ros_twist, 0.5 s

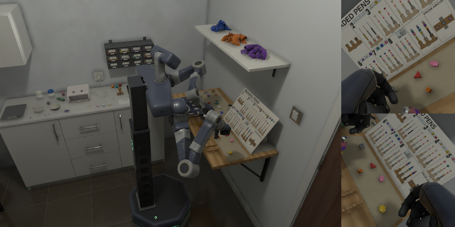R 320 -292 1066, 0 0 -100, 87 49 0, 13, tips 17 27 106, 18 66 108, 6 43 74, -10 40 66, -21 39 59. L 342 -59 1031, 0 0 -100, -100 -9 0, 12, tips 17 -28 107, 17 -66 108, 6 -43 75, -10 -40 66, -21 -39 59. Base. Camera -297 -1358 2062, 23 79 -57, 96 -28 0

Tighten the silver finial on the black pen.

right_twist: {linear: {x: 0.000, y: 0.000, z: 0.000}, angular: {x: 0.00, y: 0.00, z: 0.00}}
right_gripper: {position: 0.013}
right_thumb: {thumb_x: 0.000, thumb_y: 0.000, thumb_z: 0.000}
right_index: {index_x: 0.000, index_y: 0.000, index_z: 0.000}
right_middle: {middle_x: 0.000, middle_y: 0.000, middle_z: 0.000}
right_ring: {ring_x: 0.000, ring_y: 0.000, ring_z: 0.000}
right_little: {little_x: 0.000, little_y: 0.000, little_z: 0.000}
left_twist: {linear: {x: -0.001, y: -0.012, z: -0.004}, angular: {x: 0.00, y: 0.00, z: 0.08}}
left_gripper: {position: 0.012}
left_thumb: {thumb_x: 0.000, thumb_y: 0.000, thumb_z: 0.000}
left_index: {index_x: 0.000, index_y: 0.000, index_z: 0.000}
left_middle: {middle_x: 0.000, middle_y: 0.000, middle_z: 0.000}
left_ring: {ring_x: 0.000, ring_y: 0.000, ring_z: 0.000}
left_little: {little_x: 0.000, little_y: 0.000, little_z: 0.000}
cmd_vel: {linear: {x: 0.000, y: 0.000}, angular: {z: 0.000}}
